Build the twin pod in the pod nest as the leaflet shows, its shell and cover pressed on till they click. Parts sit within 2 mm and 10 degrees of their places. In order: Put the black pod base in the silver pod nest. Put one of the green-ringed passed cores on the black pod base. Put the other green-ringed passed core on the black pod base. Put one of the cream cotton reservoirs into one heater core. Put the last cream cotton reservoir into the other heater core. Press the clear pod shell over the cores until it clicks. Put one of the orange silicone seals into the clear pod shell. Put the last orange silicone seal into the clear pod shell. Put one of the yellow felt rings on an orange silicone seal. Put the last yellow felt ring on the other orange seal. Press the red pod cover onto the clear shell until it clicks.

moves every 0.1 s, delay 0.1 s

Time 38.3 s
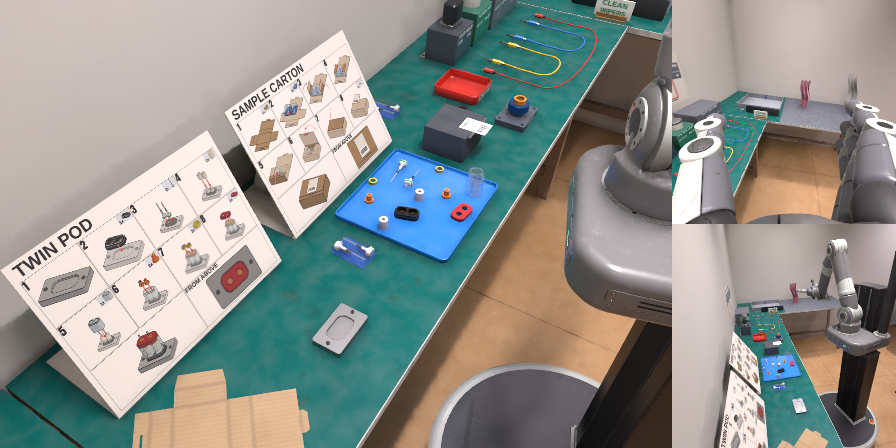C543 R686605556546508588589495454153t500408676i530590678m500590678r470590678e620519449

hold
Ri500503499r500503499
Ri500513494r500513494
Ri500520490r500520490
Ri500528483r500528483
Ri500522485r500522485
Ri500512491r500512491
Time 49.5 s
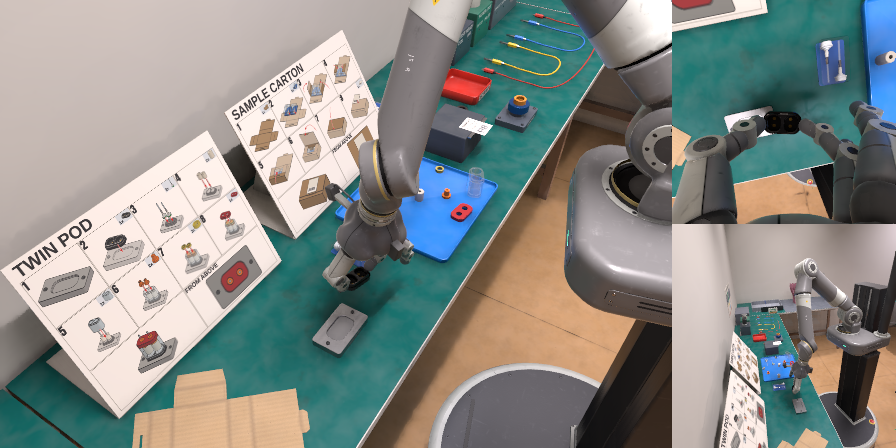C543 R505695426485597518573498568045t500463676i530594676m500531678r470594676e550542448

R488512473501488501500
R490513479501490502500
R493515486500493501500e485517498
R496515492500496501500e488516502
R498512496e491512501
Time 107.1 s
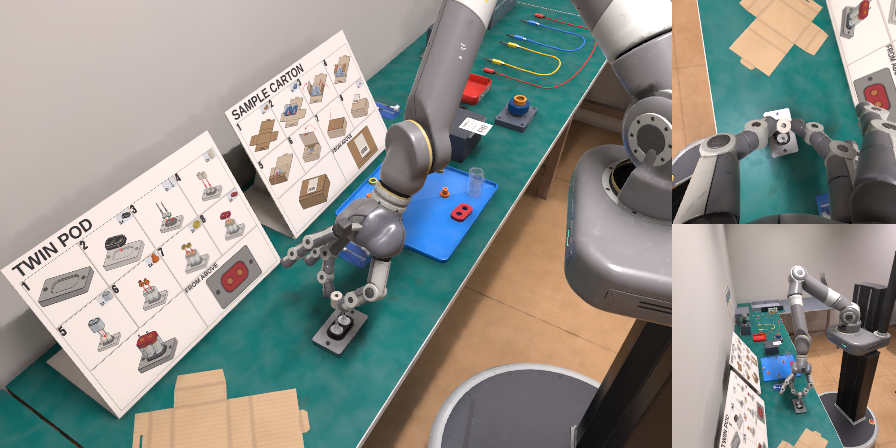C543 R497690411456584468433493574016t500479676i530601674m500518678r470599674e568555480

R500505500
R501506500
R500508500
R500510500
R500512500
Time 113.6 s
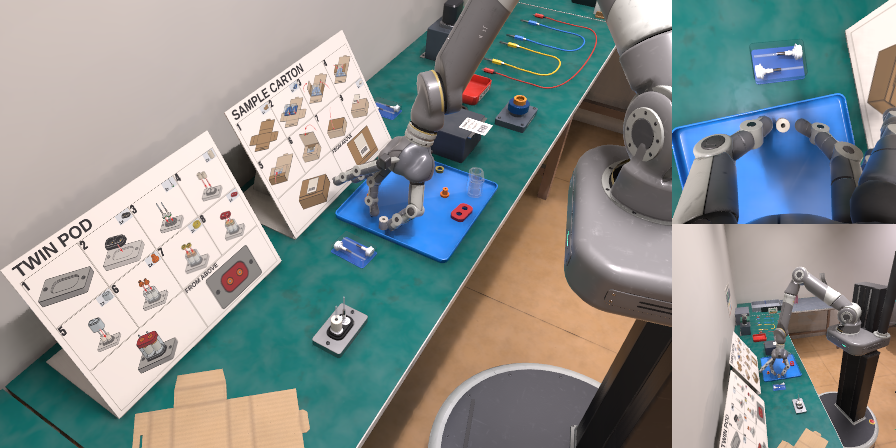C543 R522710482466591477433493574030t500472676i530624657m500525678r470625657e588558491

R500504500
R500502500
hold
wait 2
Rt500505500m500494500
hold
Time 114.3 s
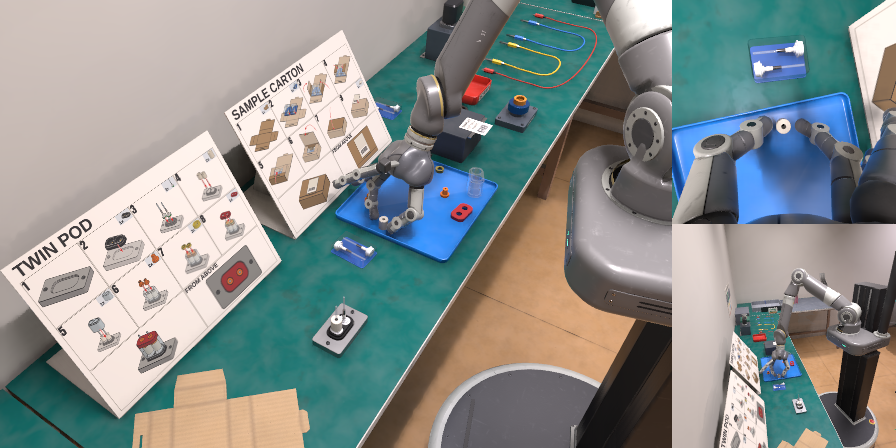C543 R522711482466591477433493574030t500472676i530624657m500525678r470625657e588559491

Rt500505500m500494500
Rt500505500m500494499
Rt500505500m500494499
Rt500505500m500494500
Rt500502499i500499501m500496498r500499501
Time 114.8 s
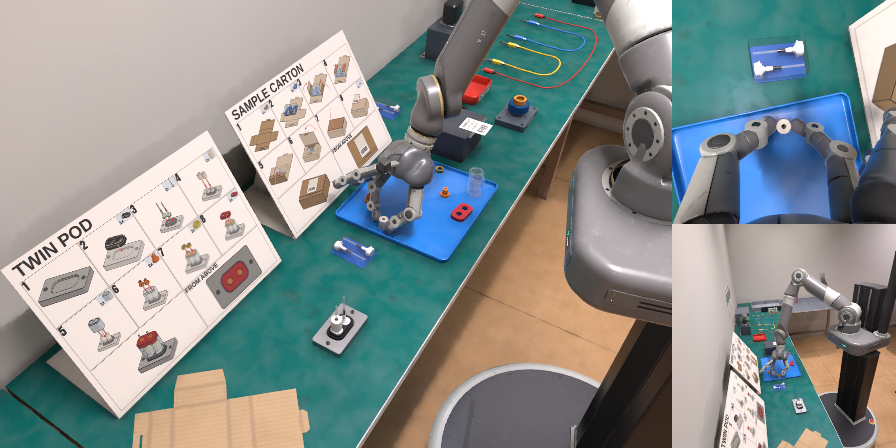C543 R522711482466591477433493574016t500479676i530624657m500518678r470625657e588559491

Rt500504498i500494505m500492497r500495504
Ri500493506r500492506
Rt500506498i500492506m500491497r500493506
R500499500i500492506r500492506
R500498500i500492506r500492506
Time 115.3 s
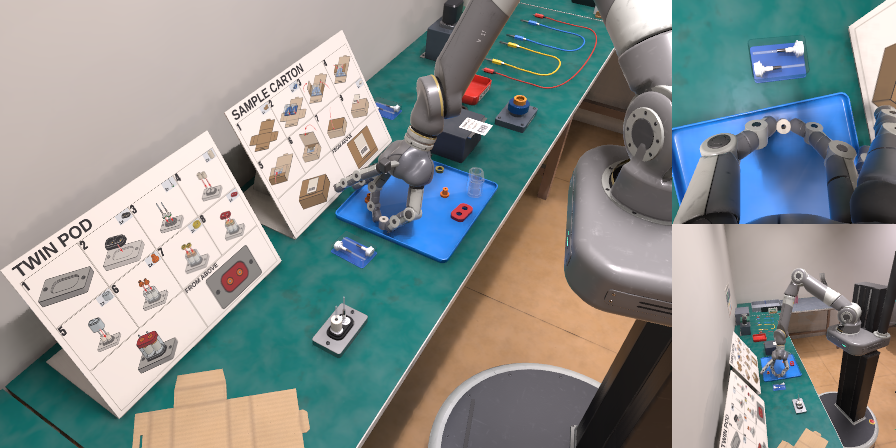C543 R522711482466591477433493574015t500479676i530617663m500517678r470618663e588559491

R500495500i500492505r500493505
R500493500i500492505r500493505
R500489500i500492505
R500485499i500493504
R498480495
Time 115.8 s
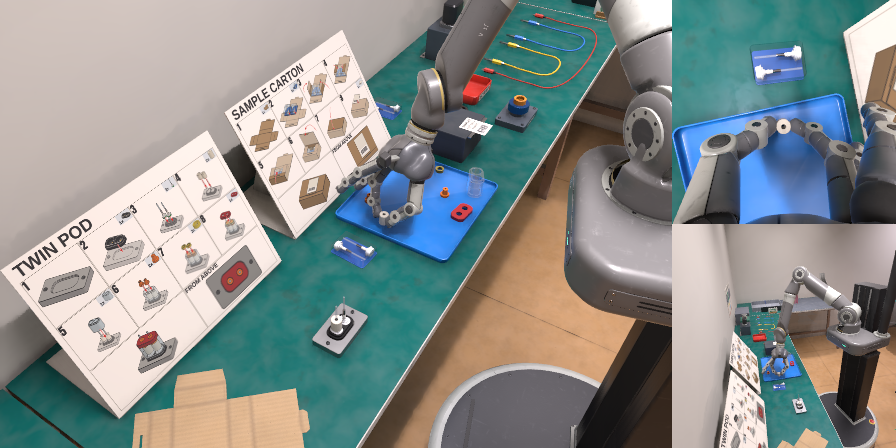C543 R522707482465591478433493574015t500479676i530605671m500517678r470607671e588556489

R496475487i500496502r500500499
R492473477
R489474467r500499500
R487477461500500500500r500495502
R486481457
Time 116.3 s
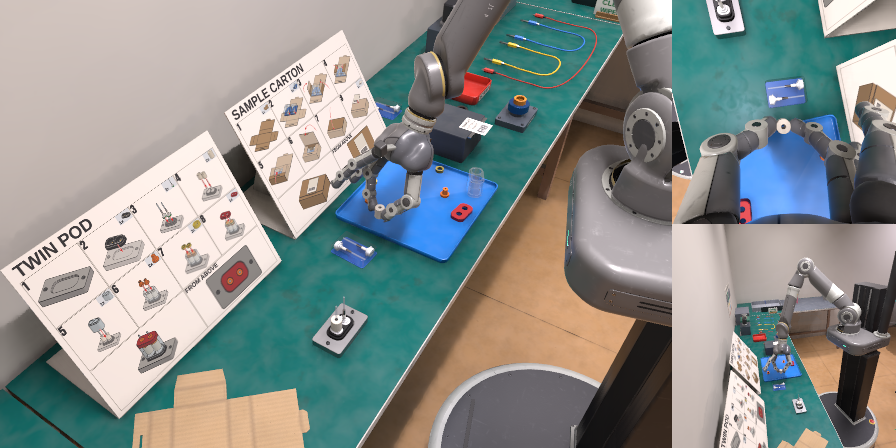C543 R518692468465591478434493575015t500479676i530600674m500517678r470605671e586541477

R485483454
R484486454
R484489453
R484491452
R484493454
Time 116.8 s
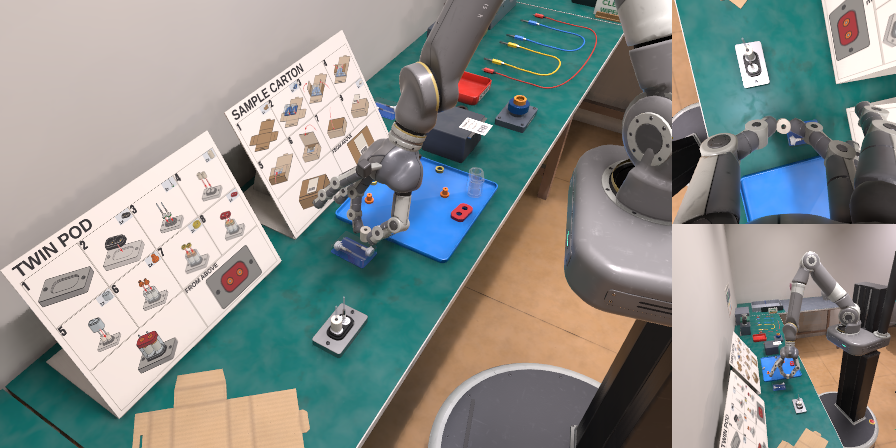C543 R509685442466591478434493575015t500479676i530600674m500517678r470601673e578534464

R484495455
R486498458
R488501463
R490505469
R492508477
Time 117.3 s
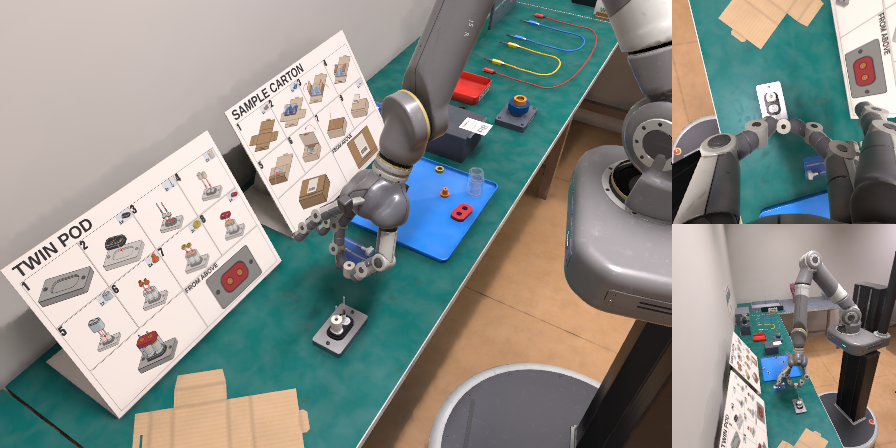C543 R502684422466591478434493574015t500479676i530600674m500517678r470601673e569533456

R495510486
R498510494
R500508498
hold
hold
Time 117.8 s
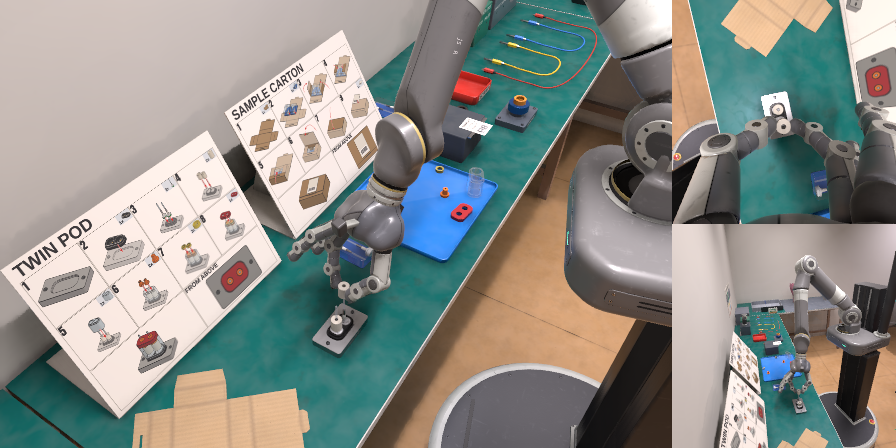C543 R500689416466591478434493574015t500479676i530600674m500517678r470601673e562538457

hold
R500501500
R500503501500499500500
R500504501
R500504500
R500504500
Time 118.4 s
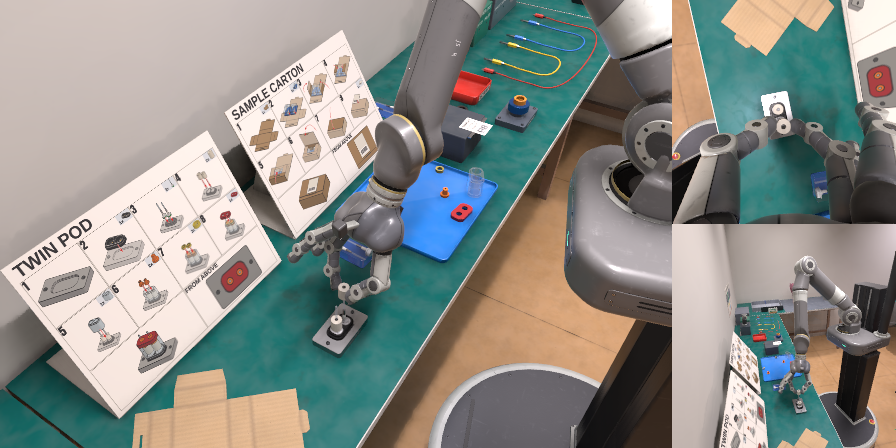C543 R500690416466591477433493574015t500479676i530600674m500517678r470601673e561540459

R500505500e499508510
R500508500e498511512
R500510501e495512510
R500512500e494513510
R500513499e494514511
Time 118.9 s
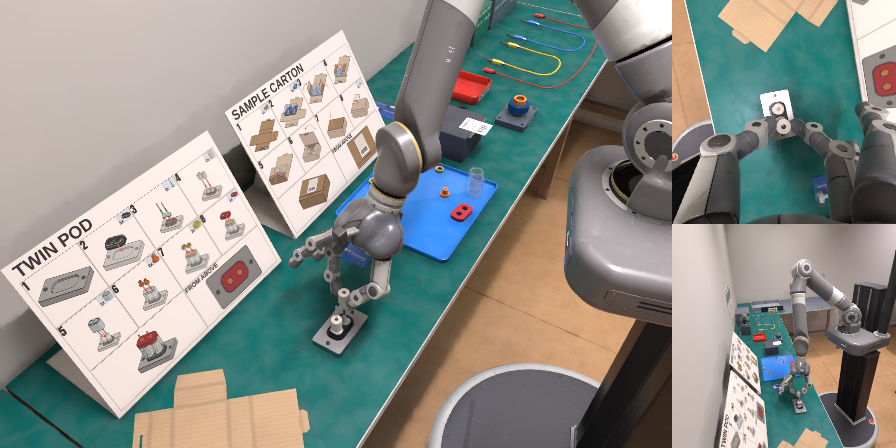C543 R500694417466591477433493574015t500479676i530600674m500517678r470601673e559544463

R500512500e494514510
R500512500e494513509
R501511500e495513509
R500510500e496512508
R500508500e497510506
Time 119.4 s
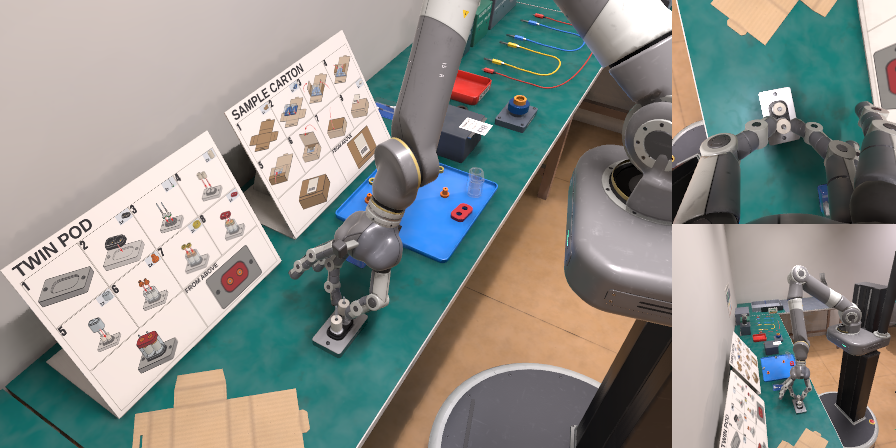C543 R500701416466591477433493574015t500479676i530600674m500517678r470601673e556552469

R500507500e498508504
R500506500e498506503
R500504500e498505503
R500503500e498503502
Re499502501
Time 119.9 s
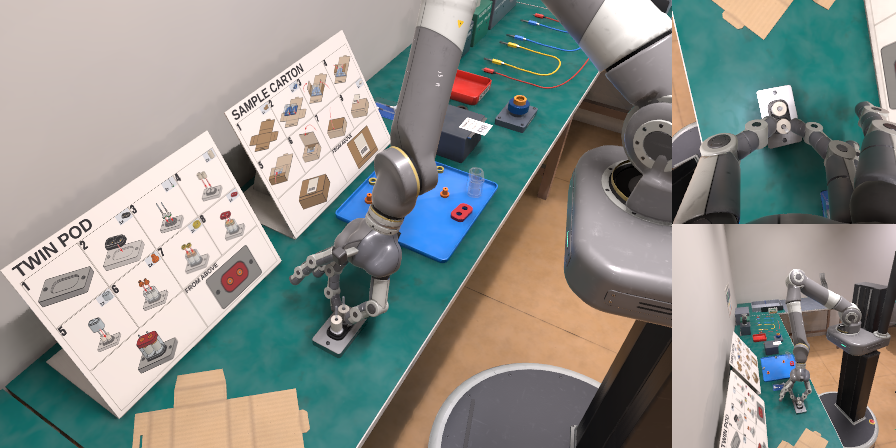C543 R500705416466591477433493574015t500479676i530600674m500517678r470601673e555556471

hold
hold
Rt500503499m500496499
Rt500501500m500499500
Rt500498500m500501500
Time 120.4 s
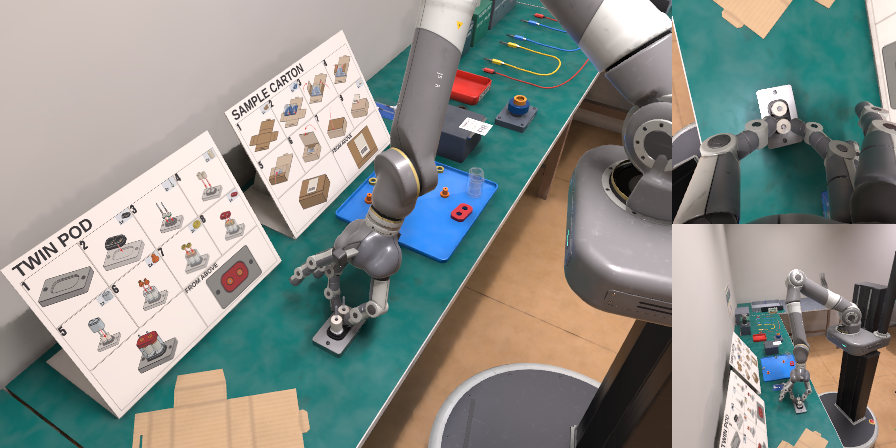C543 R500705416466591477433493574015t500479676i530600674m500517678r470601673e554557471

Rt500497500m500503500
Rt500496500m500504500
Rt500492500i500507496m500509500r500507496
Rt500489500i500515491m500513500r500515491
Ri500519488r500518489
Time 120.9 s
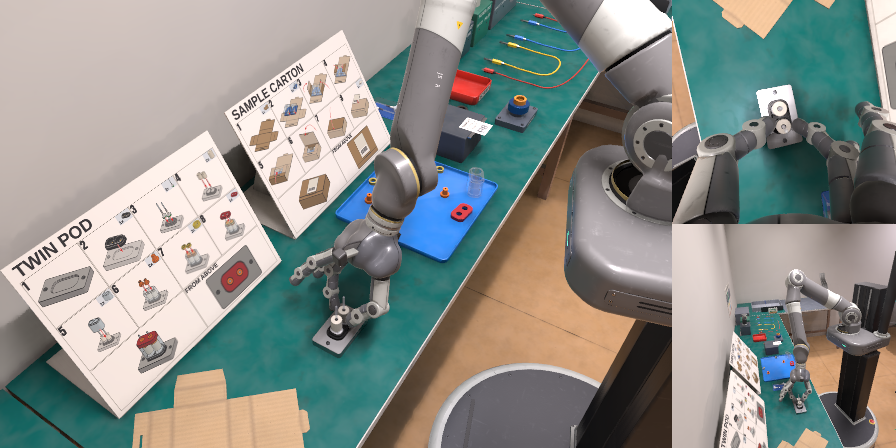C543 R500705416466591477433493574028t500473676i530603672m500524679r470604671e554557471

Ri500516489r500515490
Ri500510492r500509493
Ri500505495r500505496
Ri500503497r500503497
hold
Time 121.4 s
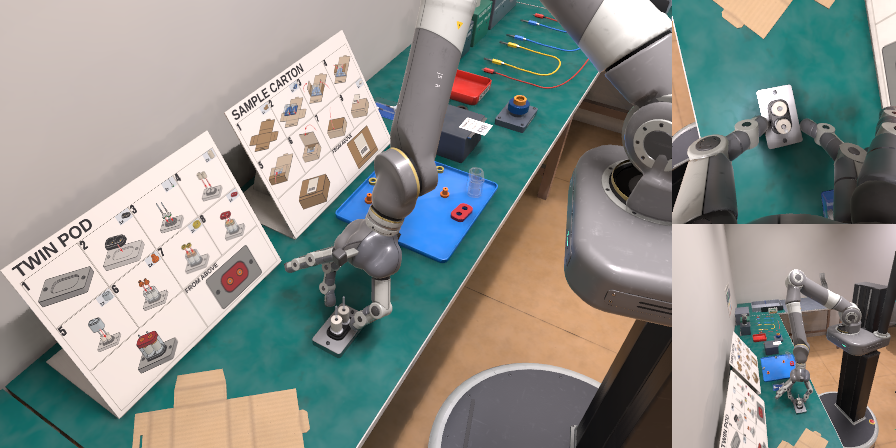C543 R500705416466591477433493574044t500466676i530622659m500533679r470623659e554557471

hold
R500497500r500501499
R500492500
R501486500
R502480502
